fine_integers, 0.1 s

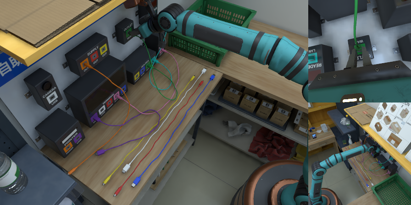R 1005 -174 274, 80 -13 -59, 16 99 0, 16. Camera 551 615 906, 26 -57 -78, -91 -42 0
100521,-17425,27437,1771,21972,-935,1581

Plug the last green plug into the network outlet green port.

101312,-17550,27437,1770,21938,-944,0
